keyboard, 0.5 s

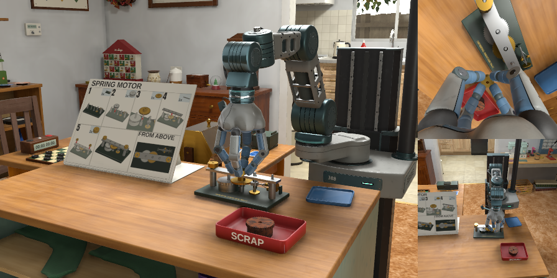R 73 321 1078, -1 100 0, 94 0 -34, 19, tips 0 -19 157, 20 0 157, 0 19 157, -19 0 157. Base. Camera 423, 0 23 97, 100 1 0

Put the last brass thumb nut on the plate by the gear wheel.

> d68 r6 w23 q49 x15
